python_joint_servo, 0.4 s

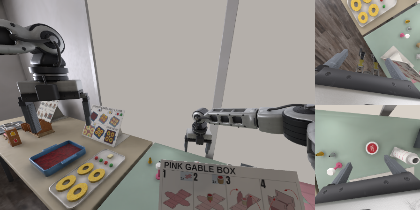R joints 110 56 -123 80 -83 72 -130, 521 -398 166, 11 -7 -99, -48 -88 1, 95. L joints 132 18 -115 68 -50 98 -137, 486 116 418, 0 0 -100, 0 -100 0, 110. Torso joints 432. Base. Camera 128 -33 553, 90 -34 -27, -35 -94 0
right.servo_j([1.912, 0.969, -2.139, 1.395, -1.441, 1.249, -2.271])
right.gripper.move(0.095)
left.servo_j([2.311, 0.321, -1.999, 1.180, -0.876, 1.709, -2.388])
left.gripper.move(0.110)
torso.move(0.432)
base.move(0.000, 0.000, 0.000)

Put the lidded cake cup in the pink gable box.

right.servo_j([1.788, 0.992, -2.144, 1.343, -1.503, 1.112, -2.204])
left.servo_j([2.311, 0.322, -1.999, 1.183, -0.877, 1.708, -2.386])
